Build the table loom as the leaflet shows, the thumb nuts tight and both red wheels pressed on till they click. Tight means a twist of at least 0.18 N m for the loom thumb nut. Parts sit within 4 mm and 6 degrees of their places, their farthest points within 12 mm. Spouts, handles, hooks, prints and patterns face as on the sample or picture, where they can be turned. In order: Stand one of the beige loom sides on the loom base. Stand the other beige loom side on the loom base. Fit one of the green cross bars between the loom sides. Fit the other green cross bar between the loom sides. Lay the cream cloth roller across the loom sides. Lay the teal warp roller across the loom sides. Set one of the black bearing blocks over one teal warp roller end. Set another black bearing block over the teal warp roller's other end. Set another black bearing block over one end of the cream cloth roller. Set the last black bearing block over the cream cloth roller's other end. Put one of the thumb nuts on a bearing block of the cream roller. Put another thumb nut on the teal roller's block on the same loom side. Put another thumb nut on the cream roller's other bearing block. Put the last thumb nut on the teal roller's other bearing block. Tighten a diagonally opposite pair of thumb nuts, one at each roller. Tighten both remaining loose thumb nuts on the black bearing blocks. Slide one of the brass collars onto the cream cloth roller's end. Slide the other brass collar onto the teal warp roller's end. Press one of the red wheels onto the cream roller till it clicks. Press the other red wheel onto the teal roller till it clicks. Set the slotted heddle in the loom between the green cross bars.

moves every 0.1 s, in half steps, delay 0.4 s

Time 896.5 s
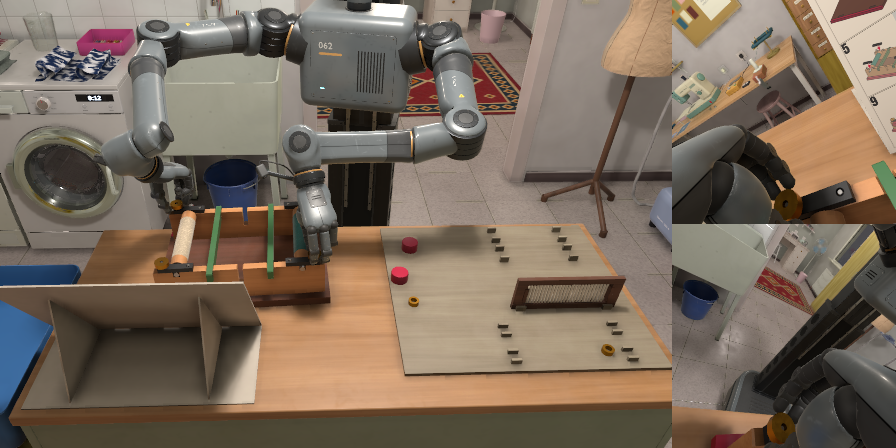C537 R409676510501600504547496588027t517525623i526569624m506569624r487540566e397604568 L491677468502600496463504593027t517475623i525431625m506432625r487460567e570632515

R502498502500572500500t501503499i500499499m500496499 L502498502502606500500t501495499i500503499m500502499r500500499
R502498502500574500500t501504499r500500497 L502498500502608502500t501491498i499507498m500504498r500500497e577462514
R502500502498574500500i500497499m500496499 L500498500502608502500t500489498i499508498m500505498
R502500502498570500500t500506499r500500497 L500496500502604502500m500506498r500500497e529442500
R502500502498562500500t500507498i500497499m500496499r500500497 L500496502502590502500t500489497i499508498r500500497
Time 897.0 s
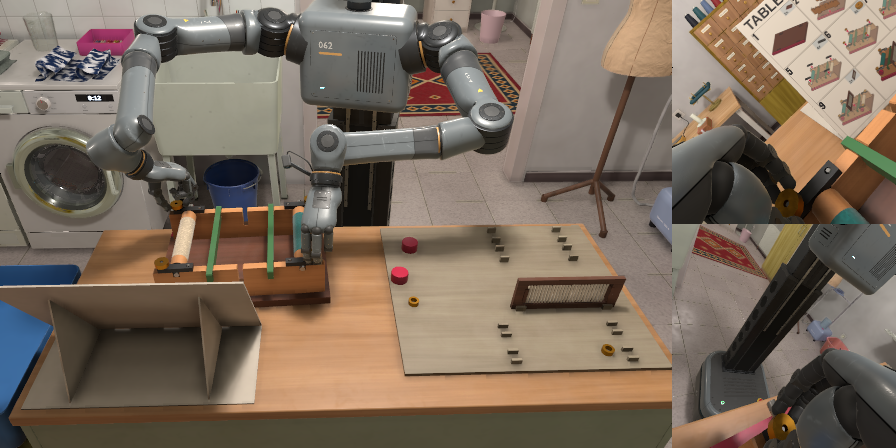C537 R409676510503600503580496560024t516527623i525566625m506569625r487540566e395602573 L492677468501600497521503598023t517474623i525433625m506435625r487460567e583629516

R502500502500556500500i500497500r500500497 L500496500502580502500r500500497
R502498500500552500500 L500498500502576502500t502489497r500500497
R502500500500552500500t501507499i500497500r500500497 L500498502500576502500r500500497
R504500503498552500500t501508499i500496499m500496499 L499496504500578500500e451536488
R504498501498558500500 L502498502500588500500r500499497
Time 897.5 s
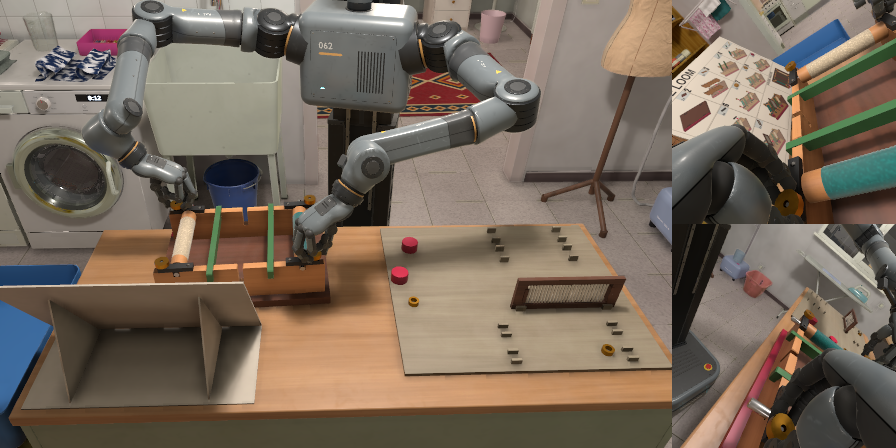C537 R410676511504600500600496499021t517528623i525565624m506567624r487540562e390598588 L492678469498600499591502541020t516472623i525434625m506436624r487459562e595617517

R504498499500568500500t501509498r500501498 L502500500502598500500
R504500501500568500500t501510498m500496499 L502500500502598500500
R502502502498560500500t501511497 L500500498500588500500
R500502500498552500500t501512496i500496499m500495498r500501499 L501500496500576500500r500499499
R500500500500530500500t501512497 L502500498500546500500
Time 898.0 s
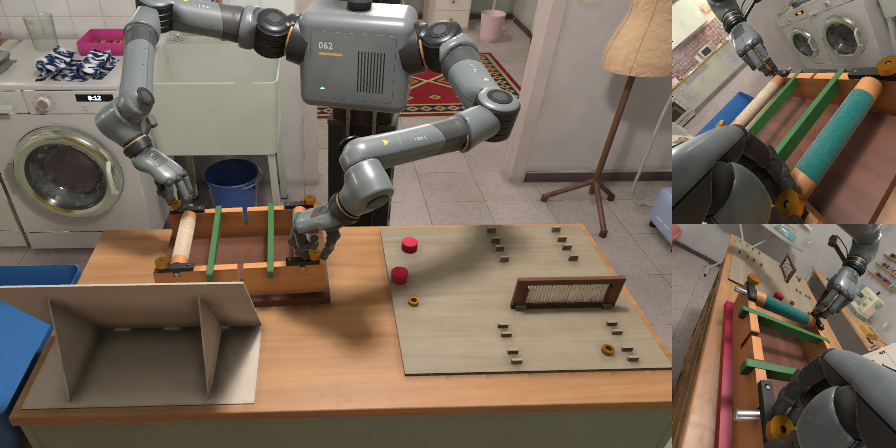C537 R410676511503600498585496447021t517527624i525564624m506566624r487540559e388593601 L492678468497600502594503465020t516472623i525435625m506437624r487459558e584621514

R502500500500510500500r500502499 L502500498498516498500
Rt501509498i500496499m500496499 L502500498
Rt501507498i500498499
Rt501506499i500498500m500497499 Lt501491498i500505499m500503499
R502500500500498500500t500502500i500499500m500499500 L504500499500498500500t500497500i500502500m500501500
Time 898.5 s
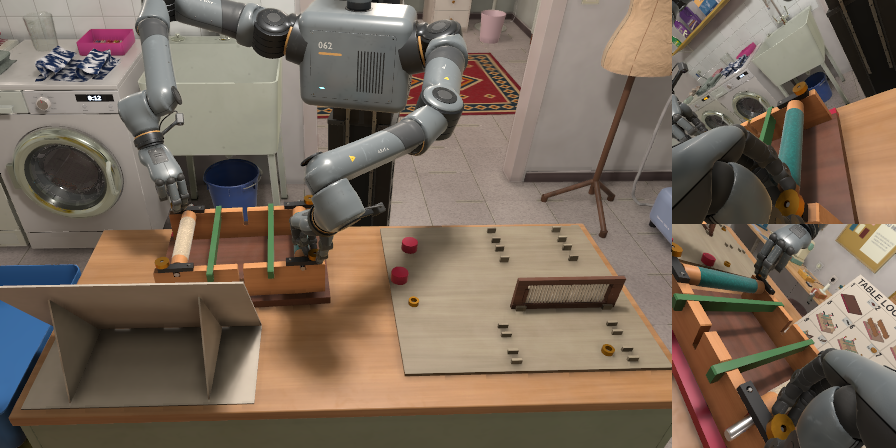C537 R410676511503600496555495416020t516528623i525565624m506566624r487542557e389590611 L492677468498600505554505416020t517473623i525435625m506437624r486458556e554620513

R502500500500496500500t500499500i500501500m500501500 L504498499500496500500t500501500i500499500m500499500
R502498500500490500500 L504496499500490500500t500502500i500499500m500499500
R502496500500480500500t500499500i500502500m500502500 L502496500500478500500t500502500i500498500m500498500
R502496500500460500500t500498500i500503500m500503500 L502496502500448500500t500502500i500498500e591506496
R500496500500442500500t500496500i500504500m500504500e497508456 L501496504500418500500t500504500i500495500m500494500r500501502
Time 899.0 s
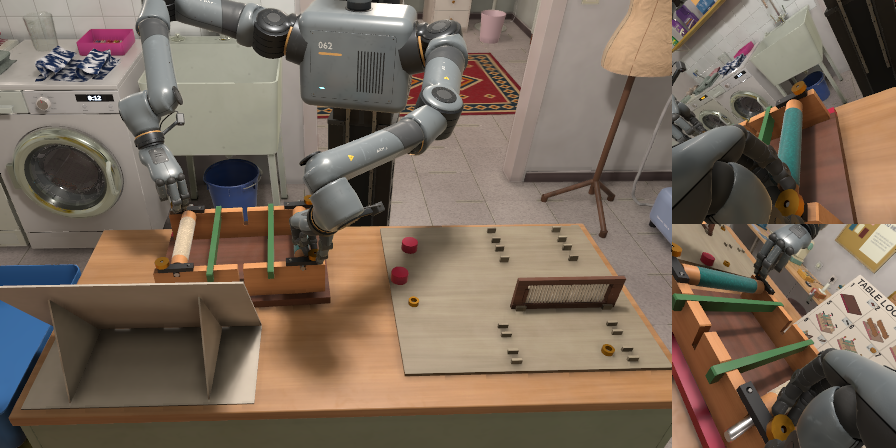C537 R411676511503600496555495417022t516527623i525565624m506566625r486543556e389590611 L492677468498600504554504416021t517473623i525434625m506436625r486458556e554619513

R500496500500432500500 L503498505500402500500t501505500m500494500r500501505
R498498498500430500500i500503500r500498503 L501498504498398500500t500502500r500500506
R496502499500434500500r500498504 L497498504498404502500r500501505
R496500501500440500500 L495498503499414504500m500499500r500501505e562472515
R496500501502446500500r500499504 L496500501500422502500r500501504e546484515
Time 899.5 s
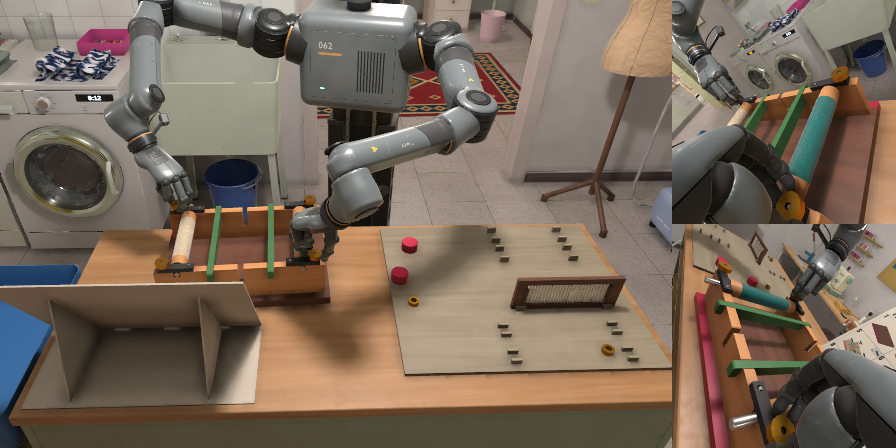C537 R410675511503600497581495441029t516524623i526569624m506570625r486543556e389591606 L492677468498600503587503451030t516477623i526430625m506432625r487458557e572621512

R498500498502448500500t501499500i500501500r500499505 L498498500500424502500
R498500498500448500500r500499505 L500500500500424502500r500500502
R498500498500444500500r500500504e514508452 L500500500500420500500
R498500498500436500500 L500500498498408500500
R498500498500430502500 L498500498498396502500
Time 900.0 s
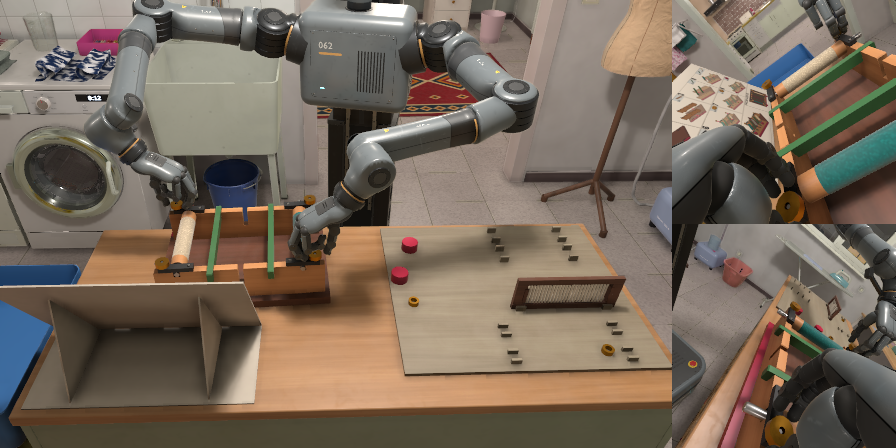C537 R410675511504600499600496496033t516522623i526571624m506571625r487541561e389596591 L492677469497600500595503532034t516478623i526428625m506428625r487459565e594617517

R498500498502428502500r500500501 L496500499498392502500
R498500498502426500500 L498502502498390500500
R498504498500426500500e521508457 L498504500500390498500
R500504498500432502500 L496504497500402498500
R500502498502460502500 L498502500499442496500
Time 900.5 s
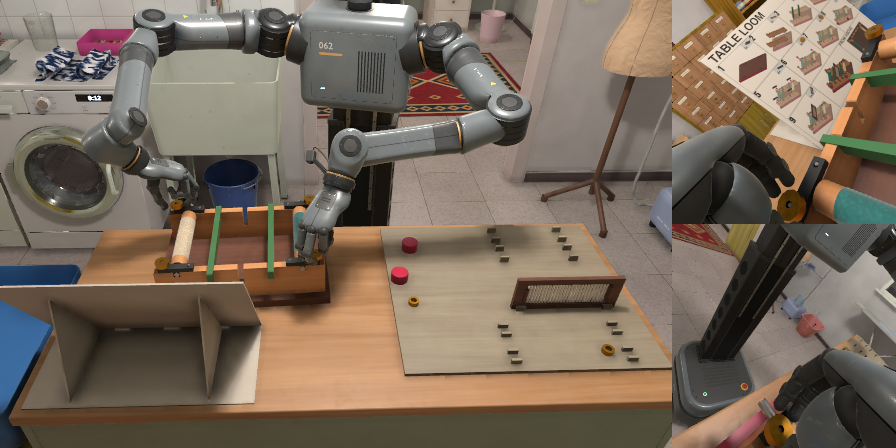C537 R409675510504600501585496553034t517521623i526572624m506572625r487541566e393600577 L492677468498600497537503593034t516478623i526428625m506428625r487459567e592624517

hold
L502500502
L502500502500500500500
hold
R500500500t500503500i500498500m500496500 Lt500497500i500505500m500504500
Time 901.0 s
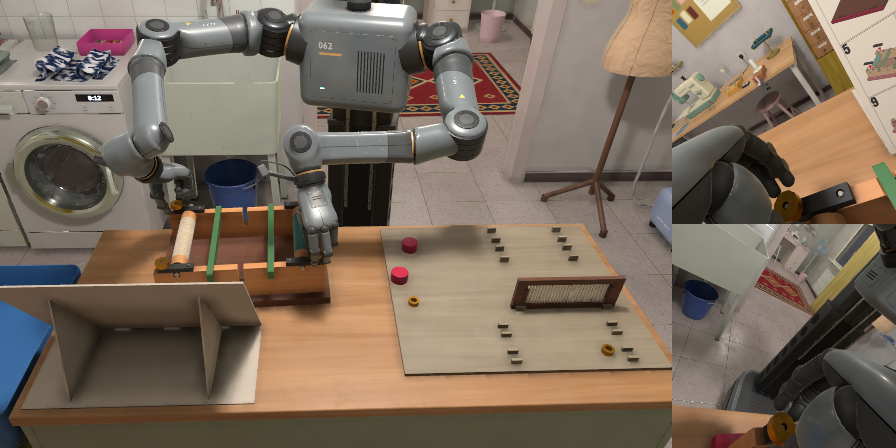C537 R409676510502600504546496589034t517521623i526572624m506572625r487540567e397603568 L491678468502600496462504592034t516478623i526428625m506428625r487459567e570633515

R500500500498502500500t500504500i500496500m500495500 L500500500502502500500t500495500i499506500m500505500
R502498500498506500500t500504500m500495500 L500500500502506500500i499506500m500505500
R502498502500512500500t500504500i500496500 L502498502500514500500t500496500i500505500m500506500e517490497
R502500502500524500500t500503500i500496500m500500499 L502498502500528502500t500496500i500502500
R500500502500546500500t500503500 L502500502502562502500t500499500
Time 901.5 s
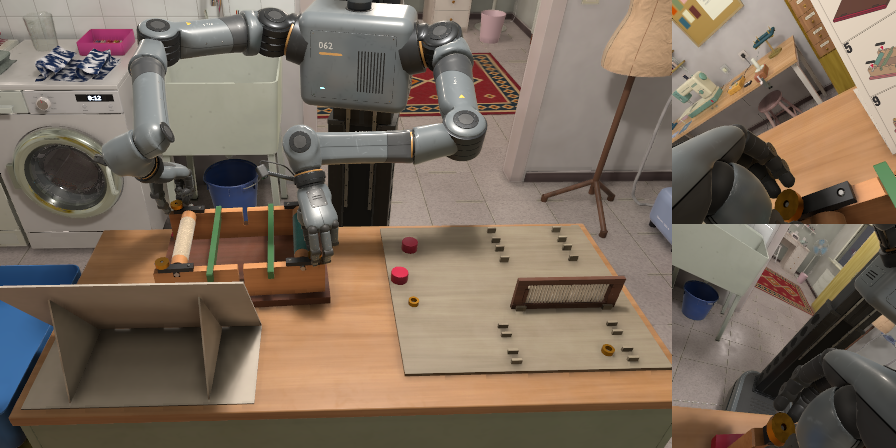C537 R409676510501600504546496589031t517523623i526571624m506570625r487540567e398603567 L492678468502600496462504592031t516477623i526430625m506430625r487459567e570633515

R500500502500566500500t500501500i500501500e483490531 L502498502500592500500t500497499i500504499m500502499r500500499e588474508
R502500502500574500500t500503500i500499500m500497500 L502498500500604500500t501493498i500506498m500503498r500500497
R504498503498574500500t500505498i500498499m500495499r500500497 L502498500500608502500t501490498i499507498m500505498
R501500504498574498500t500504499i500498499 L502498500502608502500t501489497i499507498m500505498r500500497
R501500504498570498500t501505498r500500497 L500496500502604502500m500505498r500500497e538440504
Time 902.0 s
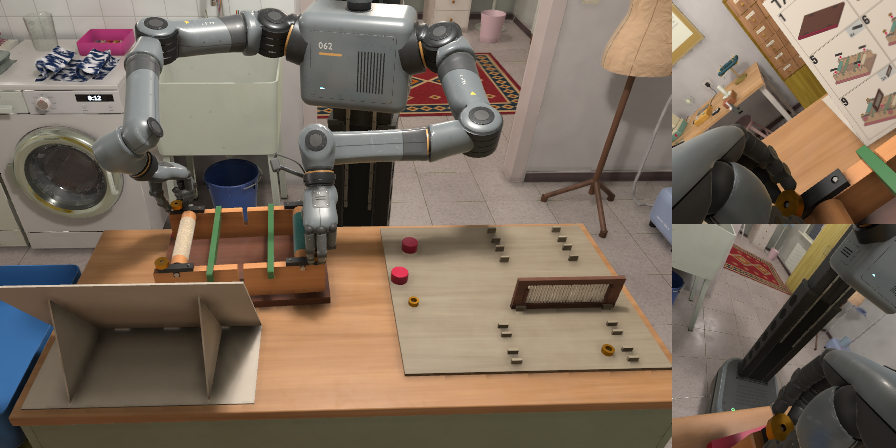C537 R409676510502600503569496573023t517527623i525566624m506568624r487540567e396603570 L492677468500600497497503600023t517473624i525434625m506435625r487459567e578631515

R502498502500562500500t501507499i500498500r500500497 L500496500500592502500r500500497
R502498502500554500500t501508498m500497499r500500497 L500496500500580502500r500500497
R504498503500552498500i500497500e494480542 L502496500502574502500r500500497
R504500501498552498500t501507498r500500497 L500496500500574502500
R504498501498552500500t502508498m500496499 L500496502500576502500t500490497r500499497e457536489
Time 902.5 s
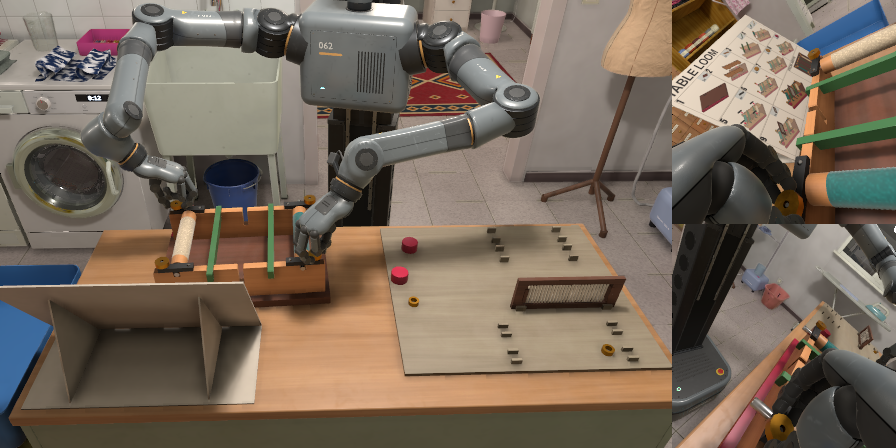C537 R410676511504600500599496512022t517527623i525566624m506566624r487541563e390599584 L492678469497600499582503557021t517472623i525435625m506435625r487459562e595620518

R505498503500556500500t502509498r500501497 L502498502500584500500
R506498501500564500500t502511498i500497499m500496499 L504500501500596500500
R506498501500568500500r500501498 L502500498500600502500
R504500503500562502500r500501499 L502500498500592502500r500499499
R504502503500556502500t502511497r500501499 L502500498500584500500
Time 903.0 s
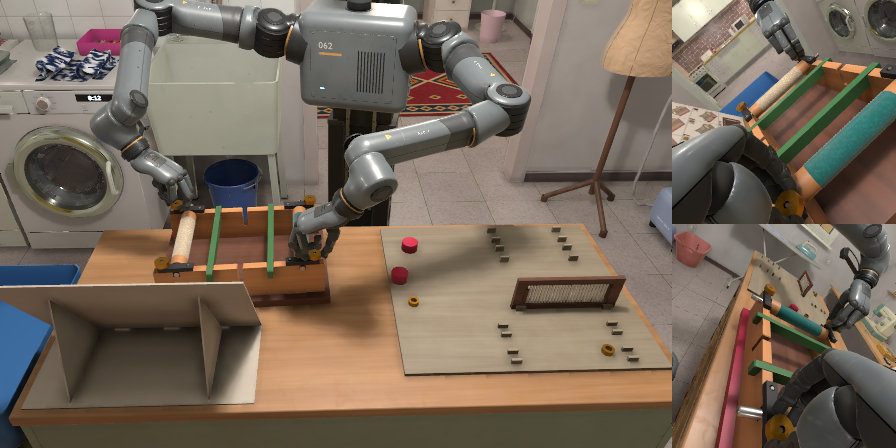C537 R410676511504600498592495462021t517527623i525565624m506565624r487541559e389594597 L492678468496600501599504489021t517472623i525435625m506435625r487459558e589618515

R504500501498536500500m500495498r500501499 L502500498500556498500
R504500501498514500500 L500500498498522498500
L502500498t501491498
Lt501490498
R502498500500500500500 Lt501493499i500505499m500503499
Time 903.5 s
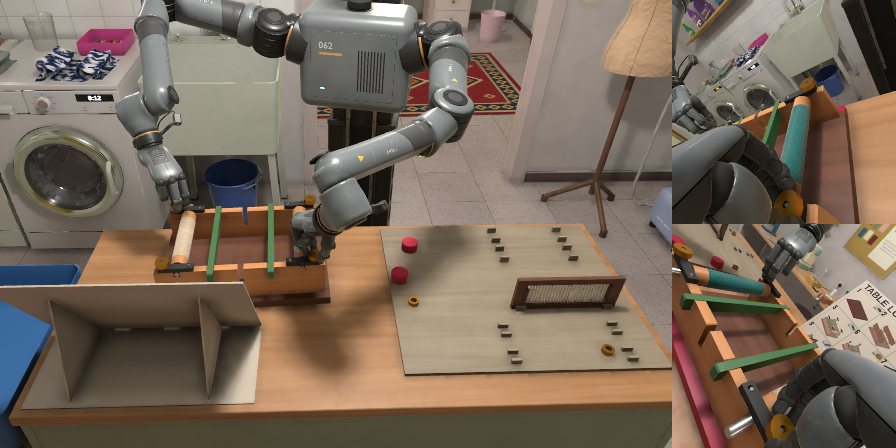C537 R410676511503600496557495418021t516528623i525565624m506566624r486542557e389590610 L492678468497600505558506418021t516472623i525436625m506435624r486458556e560620512

R502498500
hold
hold
Li500505499
R504500501502498502500t501505499i500499500m500498499 L504500501500498500500t500497499i500502499m500502499
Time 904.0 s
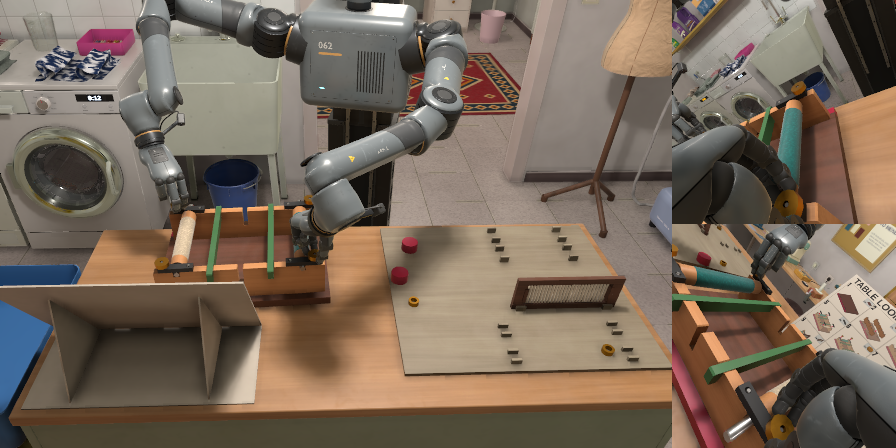C537 R410676511503600495553494416021t516528623i525565624m506565624r486543556e390589612 L492678468498600504554505416021t516473623i525435625m506435625r486457556e554619513

R504500501502494502500t500499500i500501500m500501500 L504500499500496500500t500501500i500500499m500501500
R504498499502488500500 L504496501500490500500i500499500m500499500
R504496499502480500500t500498500i500502500m500502500 L502494502500480498500t500502500i500498500m500498500
R502496500502460502500t500498500i500503500m500502500 L502496502498450500500t500502500i500498500m500498499
R500496500500440502500t500498500i500504500m500504500 L501496504498418500500t500504500i500497500m500497500
R500498500500430500500t500498500 L501498504500402502500t501504500i501494500m500495500r500501504e630506512
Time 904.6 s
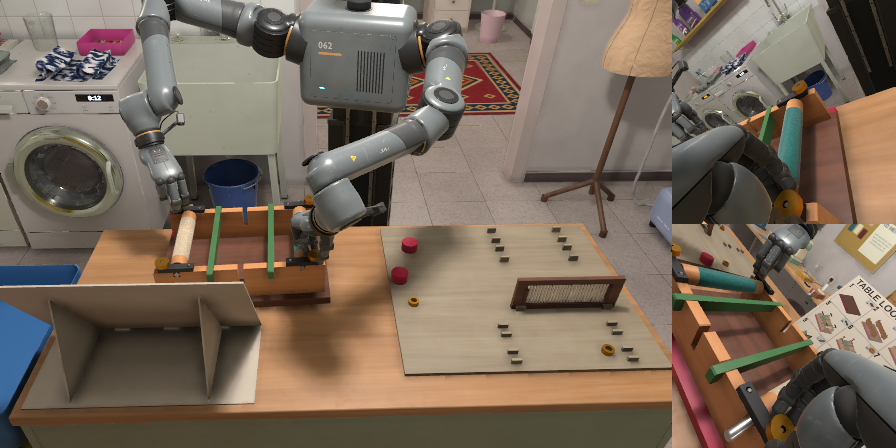C537 R410676511503600495555495417023t516527623i525566624m506567624r486543556e390589612 L492678467498600504556505417023t516473623i525434625m506434625r486457556e555620513

R498500500500428498500t500498500r500499502 L499498504500398502500t501503500i500495500r500501505
R494500499500432498500m500501500 L497500504500402502500i500497500r500500506
R494502501500440500500 L495500503500412502500r500501506
R496502501502444500500i500501500m500501500r500500502 L498498502500418502500r500501505
R498500500502444500500r500499505e509514447 L498498500500420502500e530508514
